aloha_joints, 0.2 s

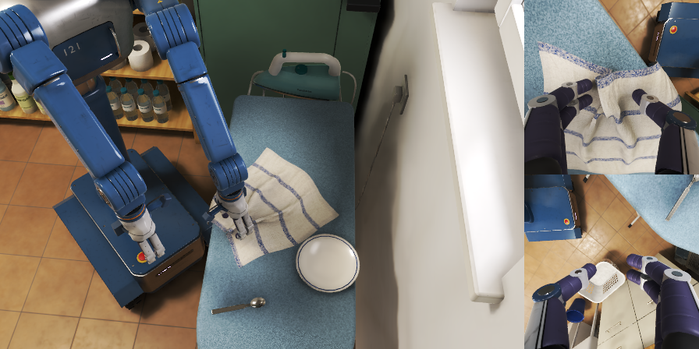R joints 133 -10 79 9 -52 3, 620 -150 1062, 0 0 -100, 100 0 0, 40, tips 0 -29 146, 12 28 146, -12 28 146. L joints 111 -18 66 9 -43 11, 631 77 910, 1 0 -100, -100 0 -1, 53, tips 0 37 146, 12 -33 147, -12 -34 147. Torso joints 817. Camera 1171 -270 2063, -44 36 -82, 64 77 0
[1.938, -0.314, 1.149, 0.150, -0.750, 0.184, 0.42, 0.000, 0.037, 0.146, 0.012, -0.033, 0.147, -0.012, -0.034, 0.147, 2.319, -0.183, 1.383, 0.154, -0.916, 0.046, 0.32, 0.000, -0.029, 0.146, 0.012, 0.028, 0.146, -0.012, 0.028, 0.146, 0.817]

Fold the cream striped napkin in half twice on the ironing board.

[1.961, -0.306, 1.163, 0.155, -0.761, 0.172, 0.55, 0.000, 0.044, 0.145, 0.012, -0.043, 0.147, -0.012, -0.042, 0.147, 2.318, -0.187, 1.389, 0.184, -0.902, 0.031, 0.32, 0.000, -0.029, 0.146, 0.012, 0.028, 0.147, -0.012, 0.028, 0.147, 0.817]
